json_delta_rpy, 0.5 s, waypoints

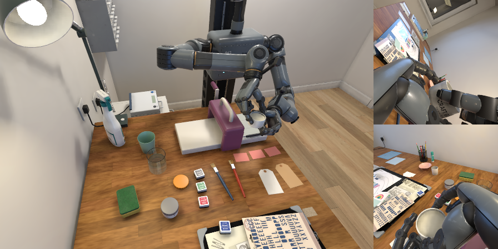R 620 -151 983, 57 25 -78, 31 -95 -8, 32, tips 16 13 123, 26 79 125, 6 45 64, -13 42 57. L 629 -145 958, 11 -97 20, -98 -8 15, 52, tips 17 0 123, 28 -92 125, 6 -43 74, -13 -41 65. Camera 1111 -514 1446, -73 16 -67, 22 98 0

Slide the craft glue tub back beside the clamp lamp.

{"right": {"position": {"x": 0.0, "y": -2.3, "z": 3.8}, "rotation": {"roll": 0.0, "pitch": 0.0, "yaw": 0.2}, "grip": 0.18, "thumb": {"thumb_x": 2.3, "thumb_y": 14.4, "thumb_z": -1.6}, "index": {"index_x": -0.9, "index_y": -14.0, "index_z": -2.1}, "middle": {"middle_x": 0.0, "middle_y": -0.4, "middle_z": 0.0}, "ring": {"ring_x": 0.2, "ring_y": -0.8, "ring_z": 0.4}}, "left": {"position": {"x": -3.4, "y": 27.4, "z": -4.8}, "grip": 0.53, "thumb": {"thumb_x": 0.1, "thumb_y": -0.2, "thumb_z": 0.0}, "index": {"index_x": -0.2, "index_y": 0.5, "index_z": 0.0}, "middle": {"middle_x": 0.0, "middle_y": 0.1, "middle_z": 1.1}, "ring": {"ring_x": -0.1, "ring_y": 0.2, "ring_z": 1.2}}}
